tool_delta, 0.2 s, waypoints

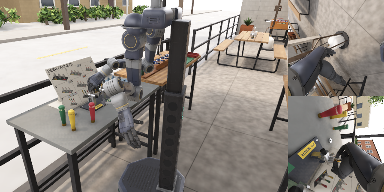R -344 568 1306, -55 80 24, -39 0 -92, 3, tips 18 33 106, 19 59 107, 6 45 65, -10 41 59, -21 41 52. L -12 544 778, 68 69 23, 21 -50 84, 96, tips 15 12 123, 21 -106 124, 4 -106 125, -13 -107 122, -28 -104 102. Base. Camera 682, 1 42 91, 100 -3 0

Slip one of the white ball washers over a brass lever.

R501501493500500500497t500502498i501496498m500500500r500501499l500500500 L500500500500500500500 B500500500
